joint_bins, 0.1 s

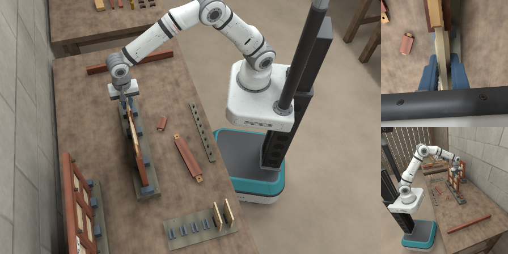R joints -32 34 84 0 62 98, 568 323 270, 0 1 -100, 91 42 1, 15. Torso joints 551. Base. Camera 177 1111 1334, 9 -56 -82, -99 -16 0

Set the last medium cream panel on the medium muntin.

128 128 128 128 128 128 65 128 128 128 128
